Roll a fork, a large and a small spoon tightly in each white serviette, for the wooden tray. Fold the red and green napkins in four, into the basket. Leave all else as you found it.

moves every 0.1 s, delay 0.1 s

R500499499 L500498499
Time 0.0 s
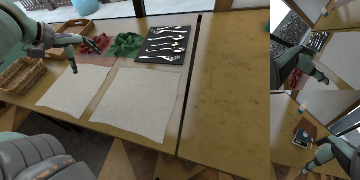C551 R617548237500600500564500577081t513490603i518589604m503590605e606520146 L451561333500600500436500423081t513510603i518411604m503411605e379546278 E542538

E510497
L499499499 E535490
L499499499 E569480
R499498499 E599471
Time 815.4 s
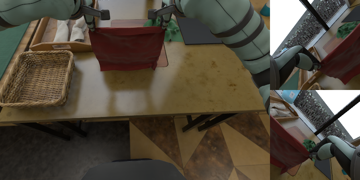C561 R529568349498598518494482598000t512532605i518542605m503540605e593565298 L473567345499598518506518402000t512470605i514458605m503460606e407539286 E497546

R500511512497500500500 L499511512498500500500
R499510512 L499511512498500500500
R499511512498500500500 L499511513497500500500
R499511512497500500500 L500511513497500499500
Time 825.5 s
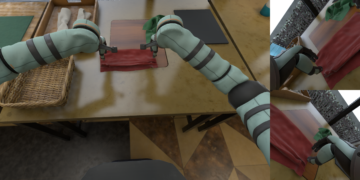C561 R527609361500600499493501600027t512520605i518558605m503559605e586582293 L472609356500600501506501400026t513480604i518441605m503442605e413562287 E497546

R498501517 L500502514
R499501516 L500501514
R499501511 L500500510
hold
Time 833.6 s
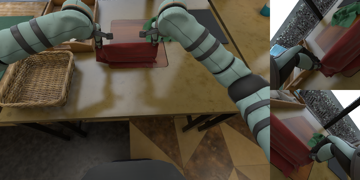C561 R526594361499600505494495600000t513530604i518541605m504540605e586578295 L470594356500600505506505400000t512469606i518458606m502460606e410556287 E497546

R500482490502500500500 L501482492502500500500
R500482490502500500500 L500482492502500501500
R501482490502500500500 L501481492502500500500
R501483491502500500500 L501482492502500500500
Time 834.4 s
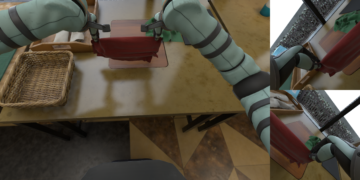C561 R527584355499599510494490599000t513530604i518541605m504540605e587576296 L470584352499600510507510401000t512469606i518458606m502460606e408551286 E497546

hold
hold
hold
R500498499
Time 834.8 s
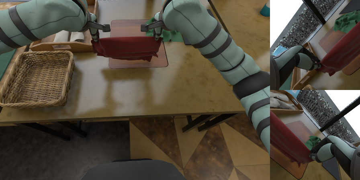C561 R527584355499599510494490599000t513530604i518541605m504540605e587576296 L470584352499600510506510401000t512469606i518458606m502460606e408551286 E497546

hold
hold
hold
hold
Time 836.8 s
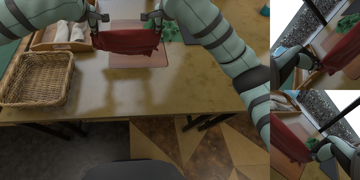C561 R526578360499599510494490599000t513530604i518541605m504540605e585571298 L470578356499599510506510401000t512469606i518458606m502460606e410548288 E497546

R500496500500500500500 L500496500
hold
hold
hold
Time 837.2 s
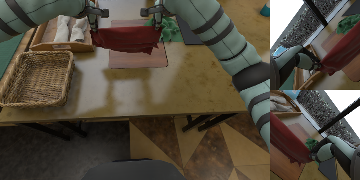C561 R526577360499599510493490599000t513530604i518541605m504540605e584570299 L470577357499599510506511401000t512469606i518458606m502460606e410547288 E497546

hold
hold
hold
hold
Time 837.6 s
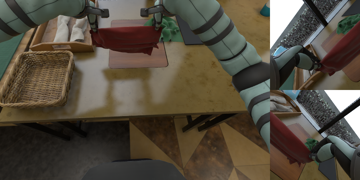C561 R526577360499599510493490599000t513530604i518541605m504540605e584570299 L470577357499599511506511401000t512469606i518458606m502460606e410547288 E497546

hold
hold
hold
hold
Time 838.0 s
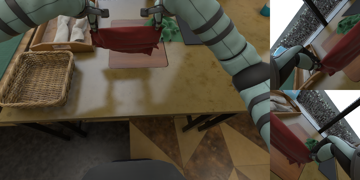C561 R526577360500599510493490599000t513530604i518541605m504540605e584570299 L470577357499599511506511401000t512469606i518458606m502460606e410547288 E497546

hold
hold
hold
R500503505 L500503505
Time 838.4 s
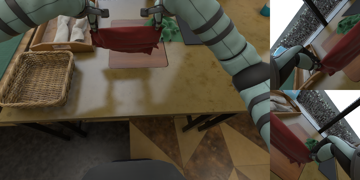C561 R526577360500599510493490599000t513530604i518541605m504540605e584570299 L470577357499599511506511401000t512469606i518458606m502460606e410547288 E497546

R500507511 L500507512
R500509514 L499509515
R500508512 L499508513
R500507502 L500508502
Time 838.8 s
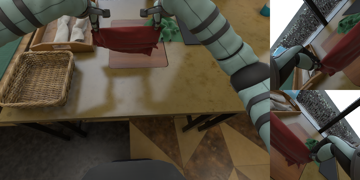C561 R526581366500600510493490599000t513530604i518541605m504540605e583571299 L470580362499599510506510401000t512469606i518458606m502460606e413550289 E497546

R500507491 L501508491
R501508486 L501507486
R501508486 L501508486e495503497
R501509487 L501509487
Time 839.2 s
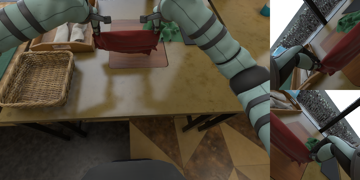C561 R526585363500599510493490599000t513530604i518541605m504540605e585575297 L470585359499599511506511401000t512469606i518458606m502460606e410552288 E497546

R501509487 L500509487
R501510486 L500510486
R501511485 L501511485
R501511485e507507494 L501511485
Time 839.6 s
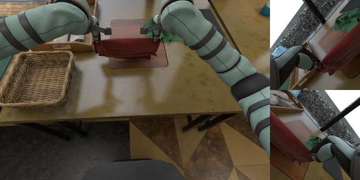C561 R527590357500599510493490599000t513530604i518541605m504540605e588579294 L470590354499599511506511401000t512469606i518458606m502460606e408554286 E497546

R501511485 L501511485
R500511485 L501511485
R500512485 L501511485
R501511485 L501512485
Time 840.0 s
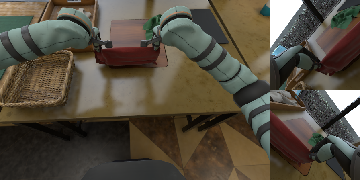C561 R527595351499599511493489599000t513530604i518541605m504540605e591583291 L471595347499599511507511401000t512469606i518458606m502460606e406557284 E497546

R501511485 L501511485
R501510486 L501510486
R501509486 L501509487
R501509487499500500500 L501509487499500500500
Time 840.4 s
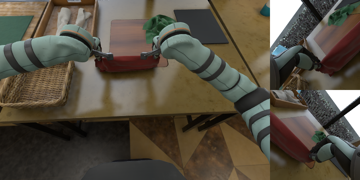C561 R527601345499599511493489599000t513530604i518541605m504540605e593587287 L471601342499599511506511401000t512469606i518458606m502460606e404560282 E497546

R501509488 L501508487
R501508487 L500508487
R501508487 L500509487
R500509487499500500500 L501509487
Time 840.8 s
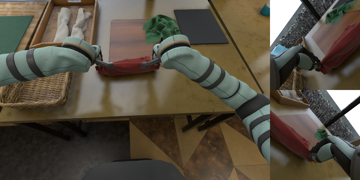C561 R528605340499600510493490599000t513530604i518541605m504540605e594590284 L472605336499600510506510401000t512469606i518458606m502460606e403563281 E497546

R500509487 L501508487499500500500
R501508487 L501508487
R501508488 L501508488
R501508488499500500500 L500508489499500500500
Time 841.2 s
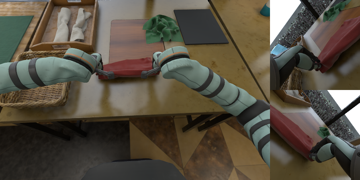C561 R528610334499600509493491599000t513530604i518541605m504540605e596593281 L472609331500600509506509401000t512469606i518458606m502460606e402566279 E497546

R501507489498500500500 L500507489498500500500
R500506490497500500500 L501506489498500500500
R500505491 L501506490498500500500
R500503494499500500500 L501503494498500500500
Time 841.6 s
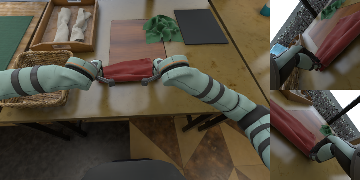C561 R528613330499600506493494600000t513530604i518541605m504540605e596595278 L472613327500600507506507400000t512469606i518458606m502460606e402568278 E497546

hold
hold
hold
R500496497t501511497i499494498m500498499 L500497497t502484494i499508497m502504497
R500495495t500501499i500506501m499508500 L500496495t501496498i499496500m500493499
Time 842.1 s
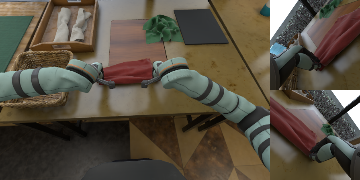C561 R528614329499600505493495600000t513530604i518541605m504540605e596595278 L472614326500600505506505400000t512469606i518458606m502460606e402568278 E497546

R501495495500501499500t500489500i500515501m499521501 L499495495t500510499i499484501m500484500e499495500
R501495495t500484500i500521500m499522500 L499495495t500516499i500481501m500476501
Ri500519499 Lt500517499i500482499m501482499
Ri500512499 Lt500510500i500490499m501491499
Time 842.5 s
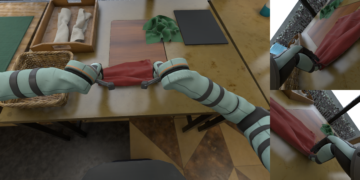C561 R529613328500600505494495600025t513520604i518556606m503560606e596596278 L472613324500600505506505400025t513479605i518442607m502441607e401567278 E497546

Li500496499
R500498499i500501500 Lt500501500
hold
hold
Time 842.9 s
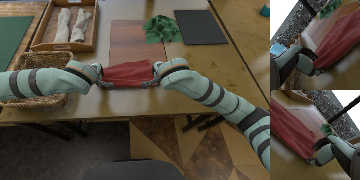C561 R528613327500600505494495600037t513515604i518564605m503564605e596595278 L472613324500600505506505400037t513485604i518436605m503436605e401567278 E497546

hold
hold
R500494499499500500500 L501493499
R500488499498499500500 L501488499499500500500
R499486499497499500500 L501486499498500500500
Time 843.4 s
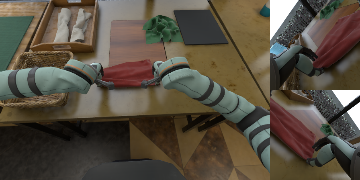C561 R528611327500600504494496600037t513514604i518564605m503564605e596595279 L472611324500600505506505400037t513485604i518436605m503436605e401565279 E497546

R499486500497500500500 L500486499497500500500
R500487500 L500487500497500500500
R500488499498500500500 L501488500
R500492499 L501492499499500500500
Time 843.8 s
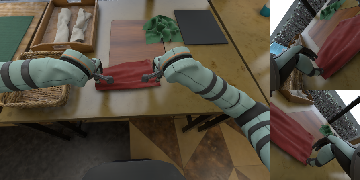C561 R528606328500600500494500600037t513514604i518564605m503564605e594593282 L472606324500600501506501400037t513485604i518436605m503436605e402562280 E497546

R500496499
hold
L500498499
R500498500t500503500i500497500m500497500 L499498499500502500500t500497500i500503500m500503500
R498497504500503500500i500498500m500499500 L496495502500508500500i500502500m500501500
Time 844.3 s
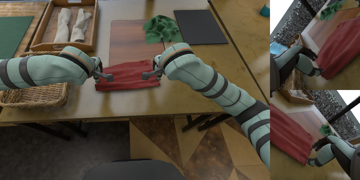C561 R528605328500600500494500600037t513515604i518563605m503564605e594592282 L472605324500600500506500400036t513485604i518436605m503436605e401561280 E497546

R497497509500506501500t500507499i500495499m500498499 L493493504500514500500t500493499i500505499m500503499
R496496511500507501500t500503500i500498500m500498500 L492492505500518500500t500501500i500501500m500501500
R496496512501507500500t500503500i500497500 L492492505500519500500t500496500i500503500m500503500
R496496512501507499500t500499501i500500501 L492492505500518499500t500500501i500500501m500502500
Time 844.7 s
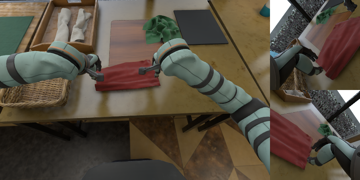C561 R527604332499600499502501600028t513520604i518559605m503561605e590591285 L470603326500600500484500401030t513481604i518440605m503439605e395559275 E497546

R497496511500507500500t500502500i500498500 L492492505500518499500t500496500i500502500
R497496511500506500500t500499500i500501500 L492491505500518500500t500501500i500499500
R497496512501506500500 L492491505500518500500
R496496512501507500500e491494509 L492492505500518500500i500499500
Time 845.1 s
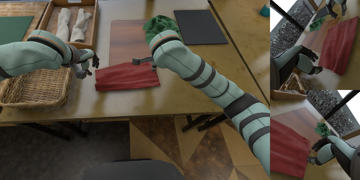C561 R525603338500600499512501599027t513520604i518559605m503560605e585590288 L466600329500600500458500409027t513480604i518441605m503441605e390556270 E497546

R496496511501507500500 L492492505500518500500
R497499510500507500500 L492492505501518499500
R497502509500507500500 L493493505501517499500
R496504508501507500500 L493494505501516499500
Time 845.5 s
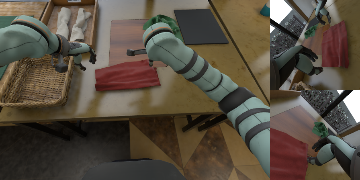C561 R524603343500600499523501597029t513519604i518560605m503560605e580588291 L462597331501600500435501424028t513481604i518440605m503441605e388554268 E497546

R496504508501507500500 L493494505502516498500
R496504507500506500500 L493495505502516498500
R496504507500506500500 L493494505501516498500
R496504508501507501500 L494494505501516498500
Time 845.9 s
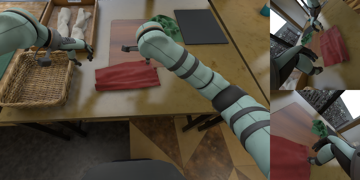C561 R522606347500600500533500595029t513519604i518560605m503560605e575588292 L459595334504600502419505442028t513481604i518440605m503441605e388555267 E497546

R497503508501507500500 L494494506502516499500
R497503508500507500500 L493494506502516499500
R497503507500506500500 L494494505501515498500
R498501504501504500500 L497496502501509499500
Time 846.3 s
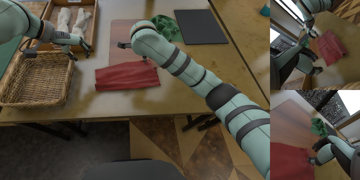C561 R520608351500600500543500590029t513519604i518560605m503560605e571587293 L456593337508600502407508464028t513481604i518440605m503441605e390557269 E497546

R500499500
hold
hold
hold
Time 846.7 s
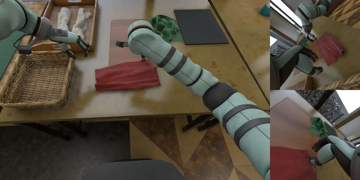C561 R519608352500600501545499589029t513519604i518560605m503560605e570587293 L455592337508600503406509468028t513481604i518440605m503441605e390557269 E497546

R501499499
Ri500501500m500499500
Rt500493502i499509502m500493497
Rt500483502i497517501m501482482
Rt500478500i496525498m502477465
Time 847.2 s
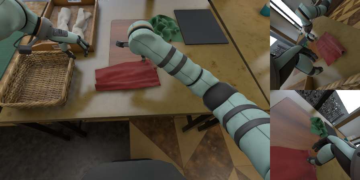C561 R519609352500600501545499589033t513515605i517565607m503556603e570587293 L455592337508600503406509468028t513481604i518440605m503441605e390557269 E497546

Rt500478498i496518498m502484466
Rt500485497i497511498
Ri499505499m500500490
Rm500501495
